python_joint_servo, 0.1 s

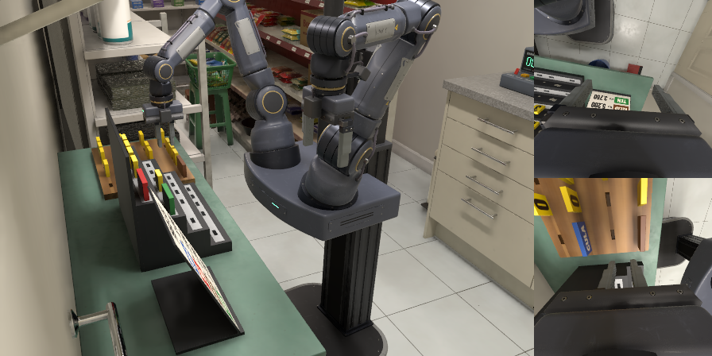R joints 8 11 6 115 -26 56 -71, 377 -263 150, 0 0 -100, -99 10 0, 26. L joints 22 -22 5 105 -17 91 -18, 240 360 331, 0 0 -100, 0 100 0, 110. Torso joints 510. Base. Camera 788 1098 724, -44 -78 -45, -87 49 0
right.servo_j([0.133, 0.197, 0.102, 2.012, -0.449, 0.972, -1.237])
right.gripper.move(0.026)
left.servo_j([0.383, -0.383, 0.094, 1.838, -0.299, 1.582, -0.312])
left.gripper.move(0.110)
torso.move(0.510)
base.move(0.000, 0.000, 0.000)

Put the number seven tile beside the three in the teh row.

right.servo_j([0.248, 0.152, 0.039, 2.048, -0.445, 0.918, -1.407])
